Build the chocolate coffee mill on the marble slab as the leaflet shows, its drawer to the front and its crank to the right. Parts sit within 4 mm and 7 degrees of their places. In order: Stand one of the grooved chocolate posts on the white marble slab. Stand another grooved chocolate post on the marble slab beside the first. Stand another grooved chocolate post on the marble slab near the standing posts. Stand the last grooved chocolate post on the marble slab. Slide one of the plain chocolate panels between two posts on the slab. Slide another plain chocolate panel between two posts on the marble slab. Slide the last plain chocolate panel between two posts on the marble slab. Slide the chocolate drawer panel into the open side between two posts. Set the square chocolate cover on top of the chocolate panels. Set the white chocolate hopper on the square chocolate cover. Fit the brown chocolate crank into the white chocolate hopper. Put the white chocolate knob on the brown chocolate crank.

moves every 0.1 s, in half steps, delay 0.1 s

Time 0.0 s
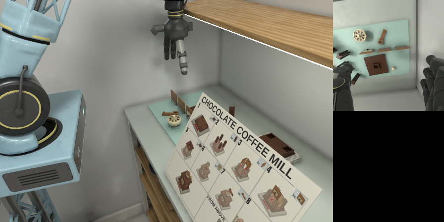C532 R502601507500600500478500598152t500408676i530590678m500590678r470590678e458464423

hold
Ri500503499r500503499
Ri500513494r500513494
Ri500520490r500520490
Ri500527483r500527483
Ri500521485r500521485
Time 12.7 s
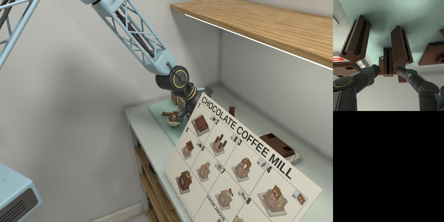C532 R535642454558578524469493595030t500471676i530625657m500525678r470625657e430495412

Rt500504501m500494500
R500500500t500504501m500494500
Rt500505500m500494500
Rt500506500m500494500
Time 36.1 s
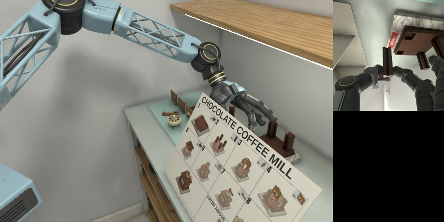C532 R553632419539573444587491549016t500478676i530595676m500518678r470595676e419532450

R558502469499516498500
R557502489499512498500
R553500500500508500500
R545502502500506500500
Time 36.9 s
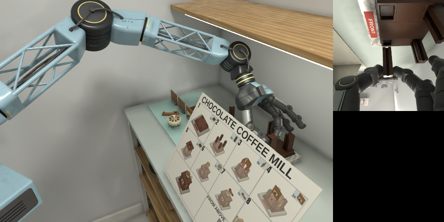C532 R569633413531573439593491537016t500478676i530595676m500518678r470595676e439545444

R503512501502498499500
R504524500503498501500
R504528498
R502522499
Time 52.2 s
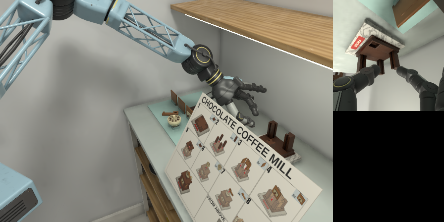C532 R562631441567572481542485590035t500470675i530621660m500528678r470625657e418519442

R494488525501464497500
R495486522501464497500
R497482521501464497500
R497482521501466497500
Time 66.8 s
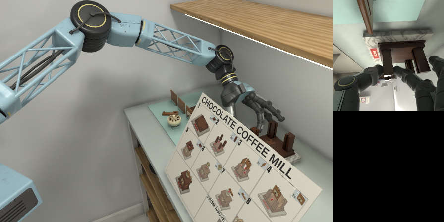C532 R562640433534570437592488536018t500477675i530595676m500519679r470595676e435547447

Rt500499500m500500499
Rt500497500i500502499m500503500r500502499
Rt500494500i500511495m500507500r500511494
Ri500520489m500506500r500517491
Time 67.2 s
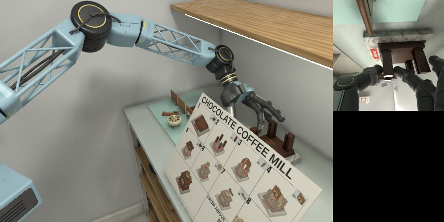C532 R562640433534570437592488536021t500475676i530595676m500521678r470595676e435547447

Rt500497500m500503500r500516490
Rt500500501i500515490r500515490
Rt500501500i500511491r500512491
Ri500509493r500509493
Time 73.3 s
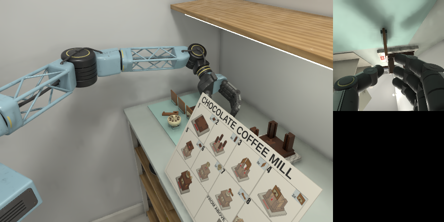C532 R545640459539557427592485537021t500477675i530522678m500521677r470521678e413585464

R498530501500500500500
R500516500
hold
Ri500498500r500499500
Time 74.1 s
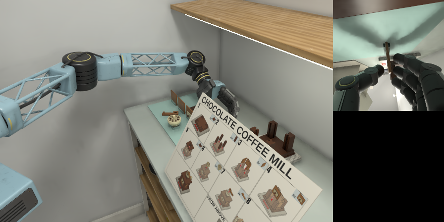C532 R545646460539557427592484537017t500479676i530518679m500519678r470518678e413588464

Rt500504500i500494500m500494500r500495500
Rt500504500i500494499m500495500r500495500
Rt500504501i500494500m500494500r500494500
Rt500504500i500495500m500494500r500494500
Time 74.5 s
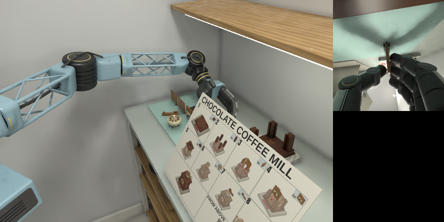C532 R545646460539557427592484537006t500484676i530511678m500513678r470512678e413588464

Rt500505500m500494500
Rt500503499i500498499m500498499r500499499
Rt500507496i500496497m500496497r500498498
Rt500511495i500494497m500494497r500496498
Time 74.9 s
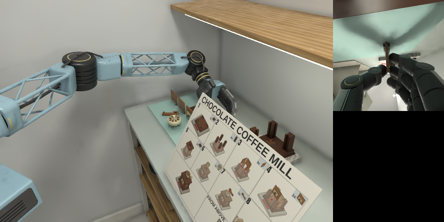C532 R545646460539557428592484537002t500486676i530508679m500511679r470508678e413588464

Rt500511495m500493497
Ri500493498m500492497r500497499
Ri500493497
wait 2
R498484501
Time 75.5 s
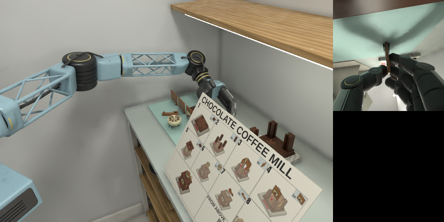C532 R545647460539557428592484536000t500487675i530508678m500511678r470504676e413588464

R498460501
R499436498
R502424495e499464503
R514422487i500496499m500491496
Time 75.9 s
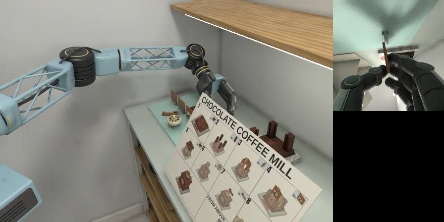C532 R545637460539557428592484537000t500487675i530506677m500511679r470503676e412583464

R528428479500502500500
R547442463
R563464451501502502500
R575482442e568498471
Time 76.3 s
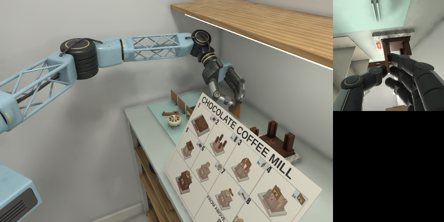C532 R552624454538557427592484536000t500488675i530506678m500511678r470503676e416576462

R578490440498502501500e572506465
R576494441e571504463
R575494442500500500500e570496461
R574494440501500502500e570502457
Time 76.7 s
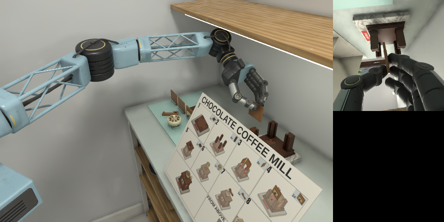C532 R568621442536557426593485534000t500488675i530506678m500511678r470503676e431575455

R573494443
R562502452500500500500
R544508467
R523510483
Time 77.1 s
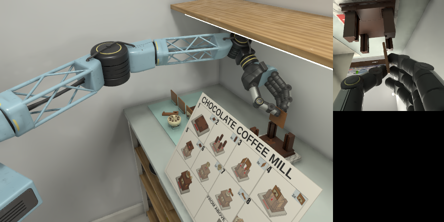C532 R582621431535558426593486534000t500488675i530506678m500511678r470503676e446576445

R508504494
hold
hold
R502500499502502495500
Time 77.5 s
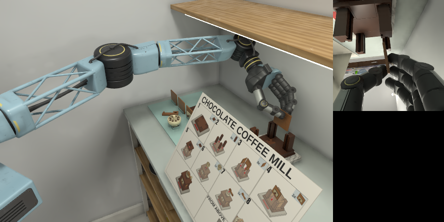C532 R584622430536558426593486534000t500488675i530506678m500511678r470503676e449577443

R502504499503504492500
R503508501503502492500
R503508501501502493500
R500504500
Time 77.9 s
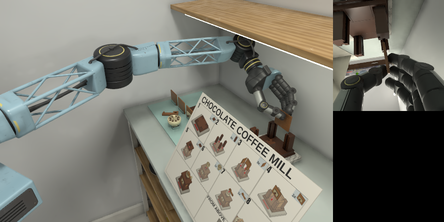C532 R584623430537557427593481532000t500488675i530506678m500511678r470503676e449577444

R500502500
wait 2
R499502498
R499504498
R500506500
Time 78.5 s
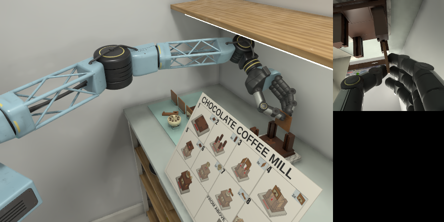C532 R584624430537557427593480532000t500488675i530506678m500511678r470503676e448578444

R500508500498500501500
R500510500
R500510500
hold
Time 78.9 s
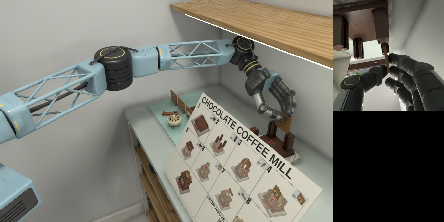C532 R584626430537556426593480532000t500488675i530506678m500511678r470503676e449579444

Rt500509496m500490496
hold
hold
R500518500
R500536500
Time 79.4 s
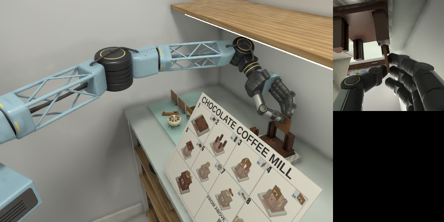C532 R584626430537556426593480532000t500487675i530506678m500511678r470503676e449580444

R500550500
R500550500
R498544501
R500532500
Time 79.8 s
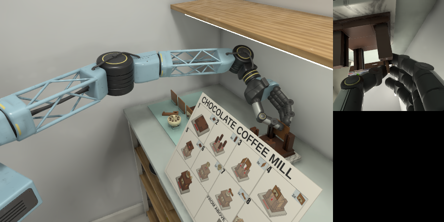C532 R584635429537556426593480532000t500487675i530506678m500511678r470503676e449584443

R498514501
hold
hold
R500500500
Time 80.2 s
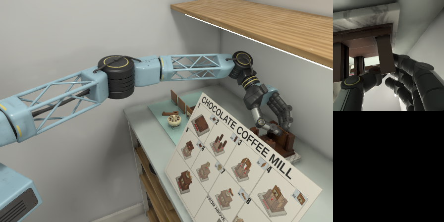C532 R584640429537556426593480532000t500487675i530506678m500511678r470503676e449587443

Rt500507498i500497499m500492497
Rt500502499i500499500m500497499
Rt500499500i500501500m500501500
Rr500501500
Rt500499500i500501500m500501500r500502500
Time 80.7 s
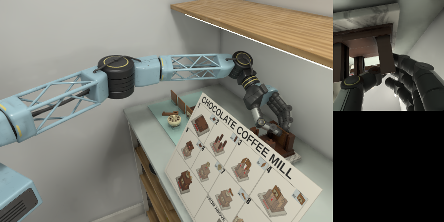C532 R584640430537556426593480532003t500486676i530507678m500512679r470503676e449587443

Ri500501500
Rt500497500i500503500m500503500r500504501
Rt500493500i500508500m500506499r500509501
Rt500493500i500509500m500505499r500510501
Rt500496500m500502500r500508501
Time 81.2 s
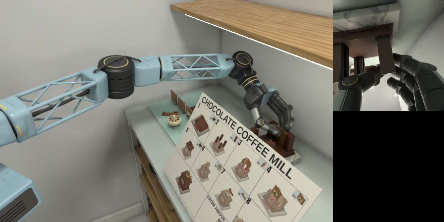C532 R584640430537556426593480532011t500482676i530513678m500517678r470510677e449587443

Rt500499500r500505501
Rt500501500
hold
hold
R500476500e495494502
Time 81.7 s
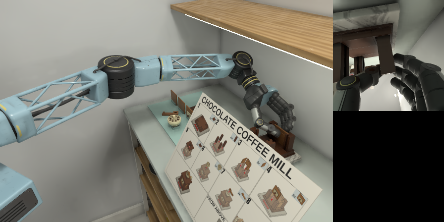C532 R584640430537556426593480532014t500480676i530517678m500518678r470517678e449587443

R498452501
R492436502
R487434500502498499500
R469452494501496497500
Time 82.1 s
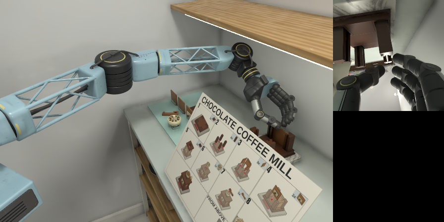C532 R583630430537556426593480532014t500480676i530517678m500518678r470517678e448583444

R451470489500492496500
R441482487500490496500e398482562
R432482485502490495500
R419482486503488497500
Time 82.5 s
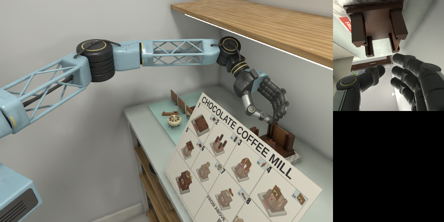C532 R574624428543556430590477537014t500480676i530517678m500518678r470517678e432576455

R407484494506486499500
R400486508513486505500
R397490521518488511500e400412517
R401492534522488519500e417398501
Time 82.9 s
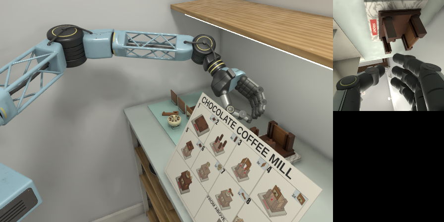C532 R555621428550562439586475545014t500480676i530517678m500518678r470517678e408564464

R410494543526490523500e439392486
R419496548527492525500
R426498549527492525500
R429500552526494528500
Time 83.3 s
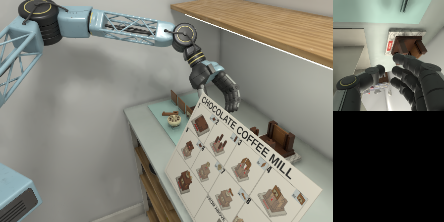C532 R536620437543578455586480547014t500480676i530517678m500518678r470517678e393543462

R429498552528494527500
R432500553528494527500e495420460
R433500555528496527500e500430461
R440502561528496527500e509438461
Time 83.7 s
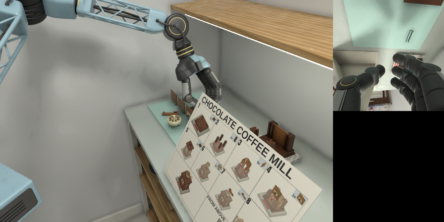C532 R521620449530592473586486549014t500480676i530517678m500518678r470517678e390524455

R445504562529498524500e516442462
R452504564528498522500e520454467
R461506564527500521500e522466470
R468508561525500517500e524474476
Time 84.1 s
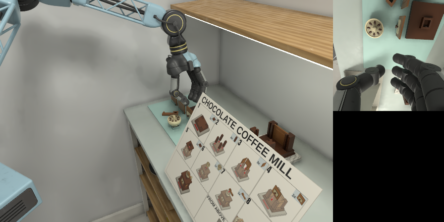C532 R509621462515599492587491548014t500480676i530517678m500518678r470517678e391513448

R474508558525500515500e524480480
R475508562525500515500
R479510565524502513500
R484512567524502513500
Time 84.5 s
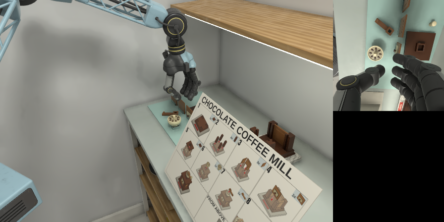C532 R503623475504600508588492547014t500480676i530517678m500518678r470517678e395509444

R486512570526502513500
R489512571525504511500
R487514572525504511500e525506497
R487514572525502511500e526510499
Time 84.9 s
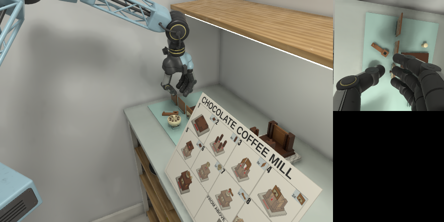C532 R499625490497597524590492544014t500480676i530517678m500518678r470517678e400508441

R489516571525502511500e528510498
R488514569525502511500e529510496
R487514572527502510500e530512497
R489514571527504510500
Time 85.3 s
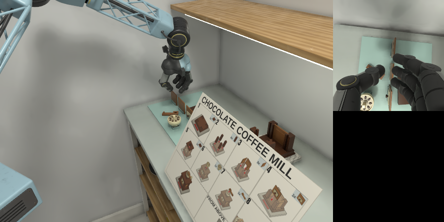C532 R495628506490591540591492542014t500480676i530517678m500518678r470517678e405510442

R490514569524504509500
R490514560521502508500
R491512548518502505500
R496506526511502504500
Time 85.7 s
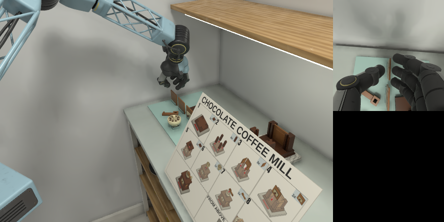C532 R492631519485583553592492539014t500480676i530517678m500518678r470517678e411513442

hold
hold
R502500499502500499500
hold
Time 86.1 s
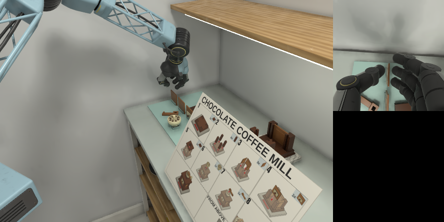C532 R492631521485581556592491538014t500480676i530517678m500518678r470517678e412514442

hold
Rt500499501i500502501m500501500r500503501
Rt500486505i500517504m500514504r500517504
Rt500461508i500551506m500539507r500552506
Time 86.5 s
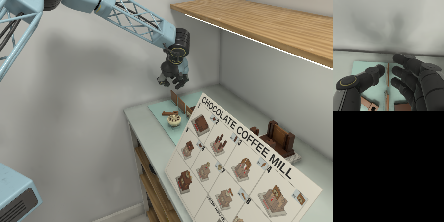C532 R492631521485581557592491538020t500477677i530522680m500521680r470522679e412514442

Rt500441503i500581493m500558502r500578495
Rt500444496i500578480m500556495r500584476
hold
Rt500478493i500522486m500517495
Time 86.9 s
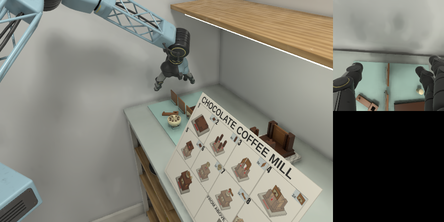C532 R492631521485581556592491538144t500417680i530610669m500585680r470614666e412514442

Ri500513490r500510492
Ri500510492m500502499r500505495
R500502500t500501499m500498500r500503497
R501510502t500505500m500494500
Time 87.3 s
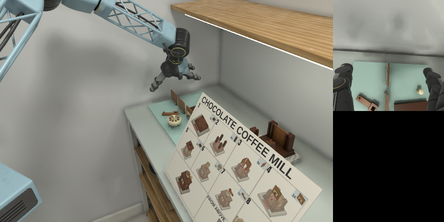C532 R492631521485581556592491538152t500408676i530623658m500590678r470622659e412514442

R503518501t500508500m500491500
R503520501t500510499m500491499
R503518501t500510499m500491499
Rt500508499m500490499
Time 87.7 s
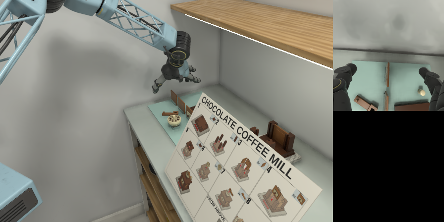C532 R493634522485581556592491538137t500418676i530625657m500579678r470621660e413516442

Rt500507500m500490500
Rt500506500m500490500
Rt500507500m500489500
Rt500507499m500489500
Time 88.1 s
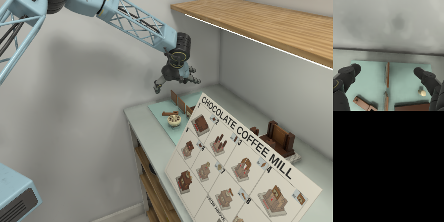C532 R493635522485581556592491538116t500427676i530625657m500566678r470621660e414516443

R500500500t500508499m500489500
Rt500508500m500489500e518492485
R500502500499498503500t500508500m500489500e531484472
Rt500509500m500489500e536480468
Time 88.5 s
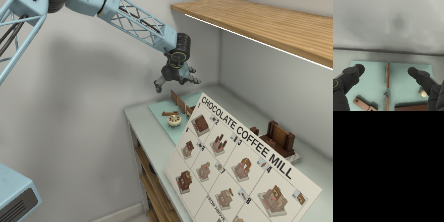C532 R493635522485581556592491538093t500436676i530625657m500552678r470621660e415516441

R500500500500500500500t500509500m500489500e533480467
Rt500510500m500488500e531480466
Rt500509500m500488500e532484468
R499500498t500509500m500488500e533486467
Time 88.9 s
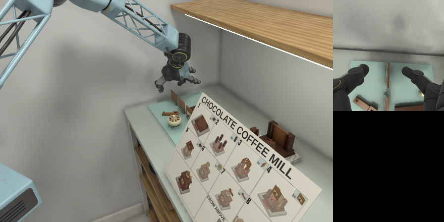C532 R493635522484581556592491538069t500446676i530625657m500538678r470621660e422512435

Rt500510500m500489500e533488467
Rt500511500m500489500e532490470
Rt500512500m500495500
Rt500512500m500496500
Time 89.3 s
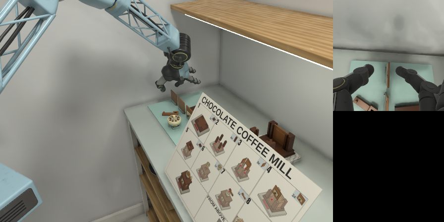C532 R493635522484581556592491538044t500457676i530625657m500525678r470621660e429509428

Rt500512500
Rt500512500
Rt500501499m500497499r500503497
Rt500503499i500498502m500491498r500501499
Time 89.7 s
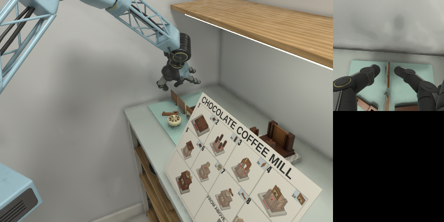C532 R493635522484581556592491538028t500471676i530625657m500522678r470621660e430509427

R500500500t500502500i500500499m500500501r500504497
R505514496500498500500t500504500m500503501
R509530491t500504501m500504501
R509540491t500501500i500503497m500499499r500501499
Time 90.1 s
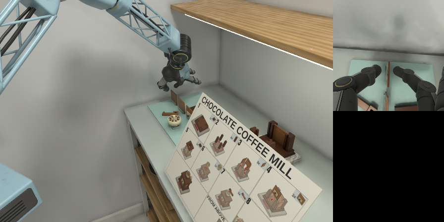C532 R494637521484581556592491539025t500473676i530621661m500521678r470624658e430509428

R504538494501500497500t500504499i500502498m500491497r500496503
R501524497t500502500i500503497m500501500r500500499
R500510500500500500500i500503497
Ri500503497r500503498
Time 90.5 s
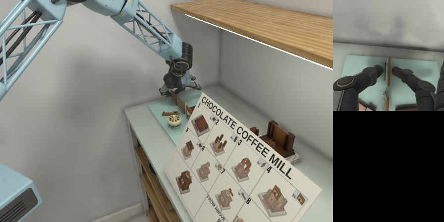C532 R495644520485581557592490539019t500476675i530618662m500518677r470622658e433513428

Ri500506494m500500501r500502499
Rt500504500m500496500
Rt500505500m500495500
Rt500505500m500495500
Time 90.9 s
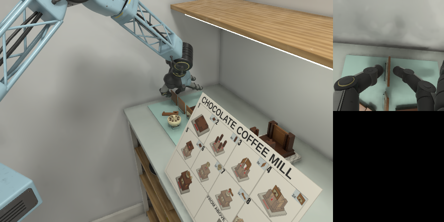C532 R495644520484581556592491539018t500477676i530618662m500519678r470624658e434513428

Rt500505500m500495500
Rt500505500m500495500
Rt500505500m500495500
Rt500505500m500495500
